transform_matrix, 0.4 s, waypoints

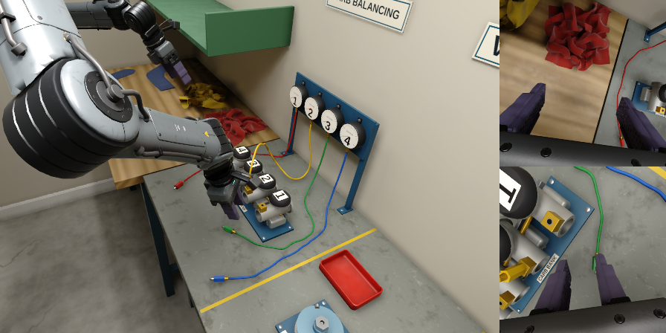R 351 -331 914, 30 -1 -95, -67 -72 -20, 34. L 384 164 1069, 45 -11 -89, 12 -98 18, 94. Base. Camera 92 -834 1506, 39 67 -63, 88 -47 4
right matrix: 0.681 -0.670 0.297 0.351 -0.698 -0.716 -0.013 -0.331 0.221 -0.199 -0.955 0.914; gripper: 0.034
left matrix: 0.887 0.123 0.445 0.384 0.189 -0.976 -0.106 0.164 0.422 0.178 -0.889 1.069; gripper: 0.094
base: 0.000 0.000 0.000

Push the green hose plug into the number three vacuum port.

right matrix: 0.527 -0.845 -0.088 0.345 -0.832 -0.534 0.150 -0.333 -0.174 -0.005 -0.985 0.875
left matrix: 0.887 0.123 0.445 0.384 0.188 -0.976 -0.106 0.164 0.421 0.178 -0.889 1.069
